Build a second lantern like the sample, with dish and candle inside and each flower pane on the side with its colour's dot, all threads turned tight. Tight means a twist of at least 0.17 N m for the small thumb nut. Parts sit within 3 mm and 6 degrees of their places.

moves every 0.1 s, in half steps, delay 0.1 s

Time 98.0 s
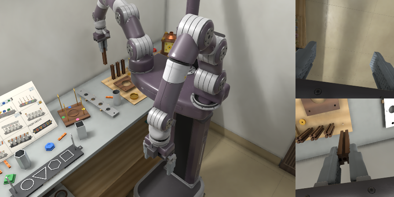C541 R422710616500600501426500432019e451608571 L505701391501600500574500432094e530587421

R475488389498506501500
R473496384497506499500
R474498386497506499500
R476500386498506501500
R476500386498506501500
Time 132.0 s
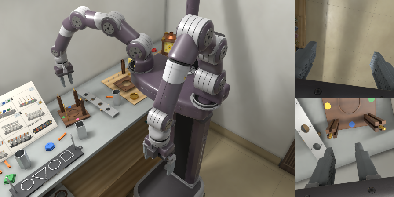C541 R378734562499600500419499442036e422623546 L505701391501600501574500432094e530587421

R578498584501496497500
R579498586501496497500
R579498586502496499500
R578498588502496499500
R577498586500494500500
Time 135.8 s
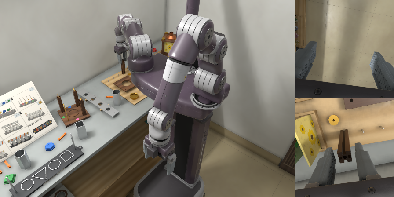C541 R449753647500600499428499431036e465656593 L505701391501600500574500432094e530587421

hold
hold
R501498497502500499464
hold
hold
hold
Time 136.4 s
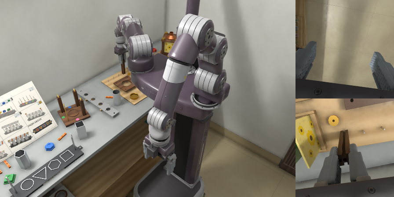C541 R449753647500600500428500431019e464655593 L505701391501600500574500432094e530587421

R502488499
R502474499
R501458497
R501448497
R501430497
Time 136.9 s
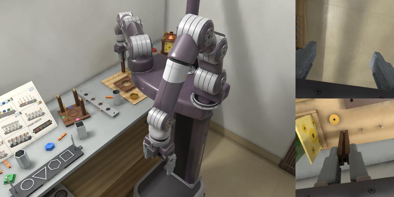C541 R449747647500600501428500431019e465647593 L505701391501600500574500432094e530587421

R501408497
R501394497498500501500
R501390497
R495394487
R486406467
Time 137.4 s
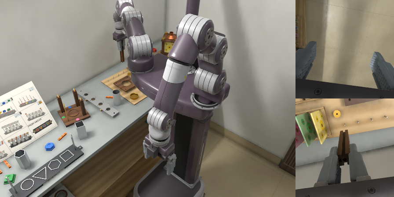C541 R449721647499600501428500431019e466626588 L505701391501600500574500432094e530587421

R472430440497502499500
R458466412497504499500
R450490396
R445498391498504501500
R446498393498504501500
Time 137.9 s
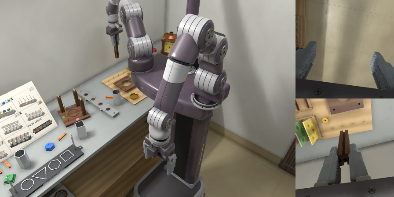C541 R439710627500600501426501432019e460608575 L505701391501600500574500432094e530587421

R448498392498504501500
R449498389498504501500
R448498392497504499500
R449498394497504499500
R449500394498504501500e466478450 Le501500502
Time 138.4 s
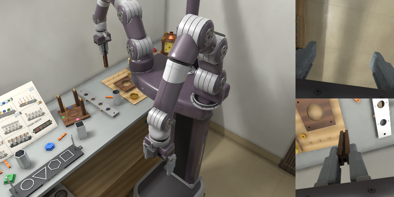C541 R424710598500600501424501435019e451600559 L505701391501600500574500432094e530587421

R449500394498504501500
R449498394498504501500
R449498394498504501500
R449498394498504501500
R449498394496504502500
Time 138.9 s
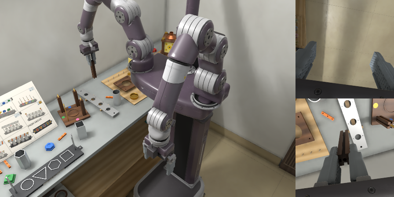C541 R409710569501600502421501439019e442596544 L505701390501600500574500432094e530587421

R448498392496504502500
R448500396498504501500
R447500395498504501500
R448498392498504501500
R449498394496504502500
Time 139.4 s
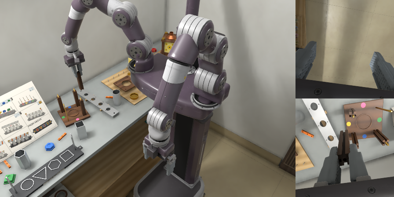C541 R394710540501600501419501442019e434597528 L505701390501600500574500432094e530587421

R452500401496504502500
R457498410498504501500
R463498427
R474498444498502501500
R486498467
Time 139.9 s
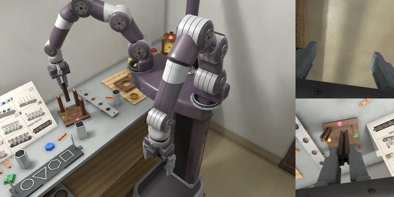C541 R381710516501600501417501444019e428601516 L505701390501600501574500432094e530587421

R495498487
hold
hold
hold
hold
